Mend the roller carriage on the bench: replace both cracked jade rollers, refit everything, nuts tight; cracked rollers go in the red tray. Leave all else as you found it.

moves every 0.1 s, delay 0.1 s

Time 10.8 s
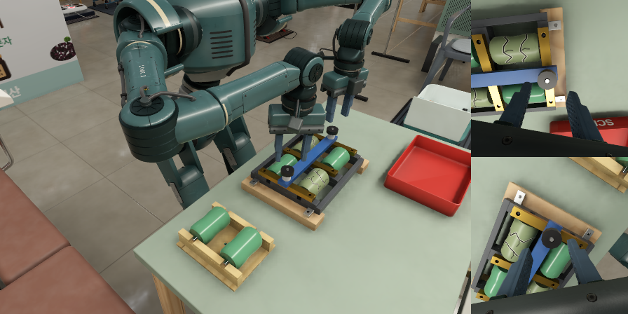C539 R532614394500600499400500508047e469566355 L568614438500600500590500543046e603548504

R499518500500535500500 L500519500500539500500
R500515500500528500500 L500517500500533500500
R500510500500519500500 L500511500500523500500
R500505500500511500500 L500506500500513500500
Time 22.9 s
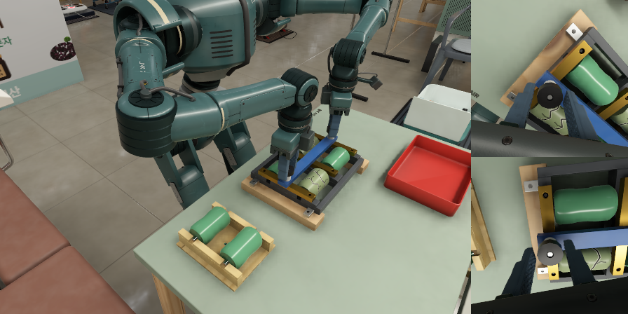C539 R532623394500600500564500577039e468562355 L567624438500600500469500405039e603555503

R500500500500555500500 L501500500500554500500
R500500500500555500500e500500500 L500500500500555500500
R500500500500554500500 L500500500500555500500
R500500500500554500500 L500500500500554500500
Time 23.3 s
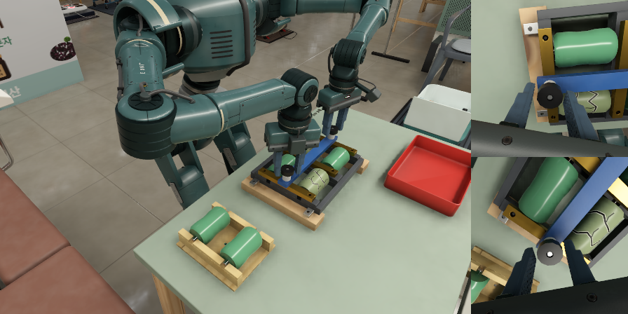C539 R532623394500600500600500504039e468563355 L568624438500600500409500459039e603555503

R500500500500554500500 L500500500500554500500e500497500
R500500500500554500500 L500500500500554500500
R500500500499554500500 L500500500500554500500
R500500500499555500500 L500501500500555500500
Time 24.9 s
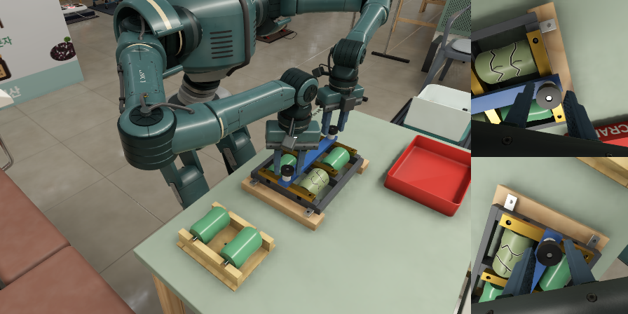C539 R532623394500600500401500515039e468569355 L568624438500600500597500523039e603554503

R500500500500551500500 L500499499500550500500
R500500500500531500500 L500500500500531500500
R500500500500510500500 L500500500500511500500
L500500500
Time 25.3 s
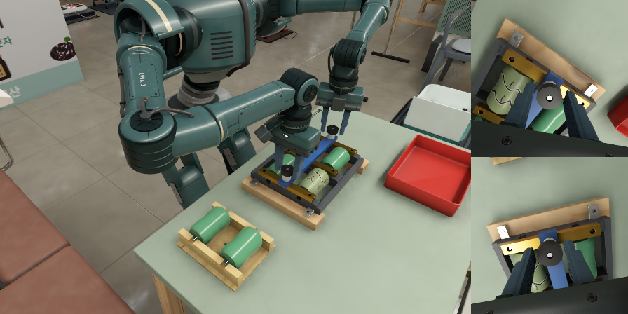C539 R532623394500600500426501567039e468571355 L568624438500600500594500465039e603553503

R500500500500500500500
R500500500500500500486 L500500500500499500485
R500500500500498500500 L500500500500498500500
R500500500500493500500 L500500500500493500500
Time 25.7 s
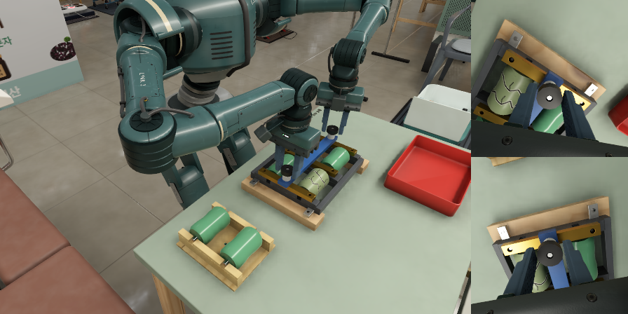C539 R532623394500600500426501567032e468571355 L568624438500600500594500466031e603553503

R500500500500474500500e501494500 L500500500500475500500
R500500500500455500500 L500500500500455500500
R500500500500447500495 L500500500500447500494
R500500500500446500500 L500500500500446500500
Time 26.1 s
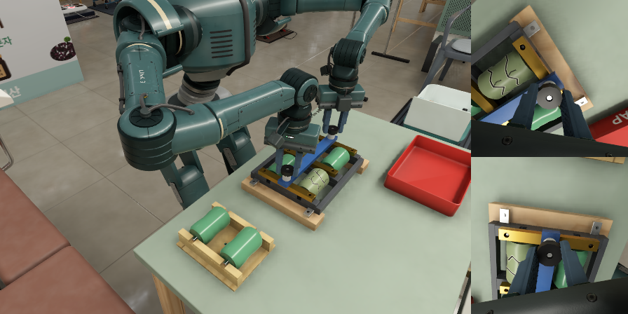C539 R532623394500600500403500525029e468569355 L568624438500600500599500513030e603553502

R500500500500446500500 L500500500500446500500e500499500
R500500500500446500500 L500500500500445500500
R500500500500446500500 L500500500500445500500
R499500500500445500500e499494499 L500500500500446500500
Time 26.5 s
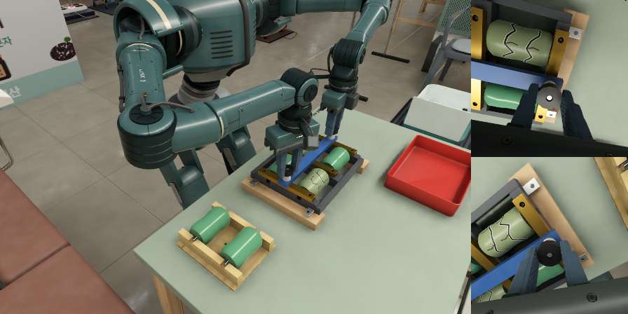C539 R532623394500600500416500446029e468568355 L567624438500600500557500582030e603553502

R499500500500445500500 L501500500500446500500
R499500500500446500500 L501500500500446500500e500499500
R499500500500446500500 L501500501500445500500
R499500500500446500500 L501500501500445500500
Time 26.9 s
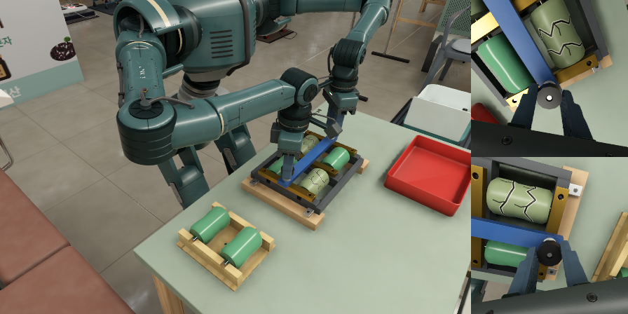C539 R532622394501600500484500401029e468566355 L567624438500600501478500598030e603554502

R499500500500445501500 L500500501500446500500
R499500499500445501500 L500500501499446500500e500498502
R499500499500446500500e499494499 L500500501499445500500
R499500499500446500500 L500500501500445500500
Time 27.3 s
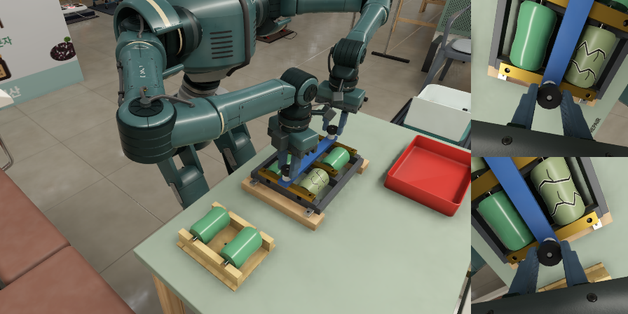C539 R532622394501600500562499422029e468565355 L567624438500600500413500550030e603554502

R499500499500446501500 L500500501500446500500
R499500499500446501500 L500500501500446500500
R499500499500446500500 L500500501500445500500
R499499499500446500500 L500499501500445500500
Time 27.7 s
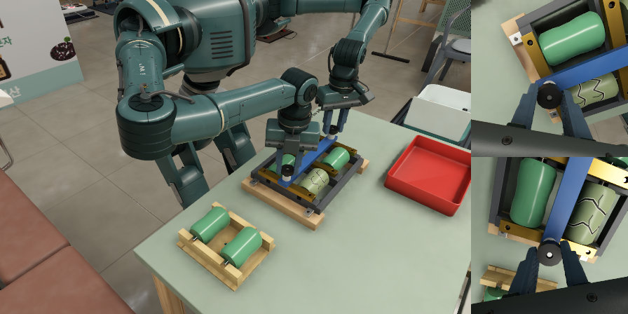C539 R532622394501600500600499493029e468564355 L568624437500600500405500469030e603554503

R500499499500445501500 L500499501500446500500e500497500
R500499499500445500500 L500499501500446500500
R500499499500446500500 L500499501500446500500
R500498499499446500500 L499499501500446500500
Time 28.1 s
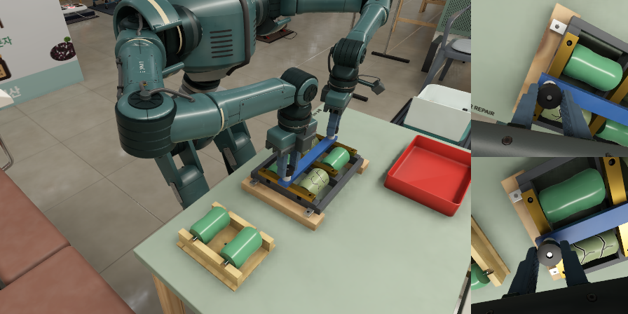C539 R532622394500600500572500569029e468563355 L568624438500600500459500409030e603554502

R500498499499446500500 L499498501500445500500
R500498499500446500500e501495500 L499498501500445500500e500499500
R500498499500445500500 L499498500500446500500
R500498499499449500500 L499498500500450500500
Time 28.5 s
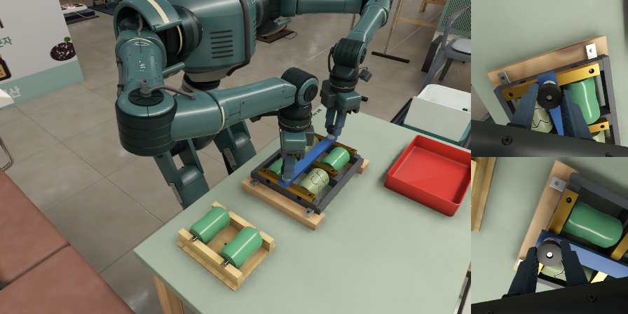C539 R532622394500600500498500600029e468562355 L568624438500600501540500408030e603555503

R500498499499469500500 L500498500499469500500
R500498499500489500500 L500498500499489500500
hold
hold
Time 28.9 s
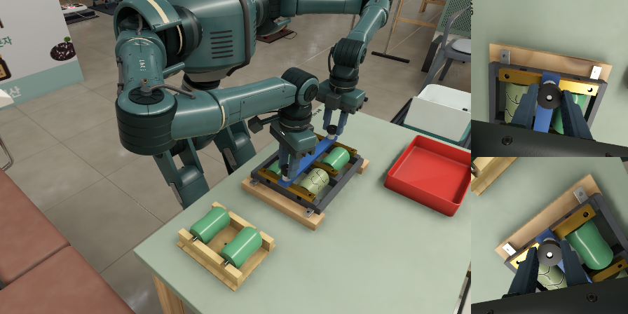C539 R532622394500600500459500591029e469561355 L568624438500600500572500430030e603556503

R500499500499503500510 L500499500500502500510
R500500500499508500500 L500500500500507500509
R500501500500526500500 L499501500500526500500e500497500
R500501500500545500500e500500500 L499502501500545500500
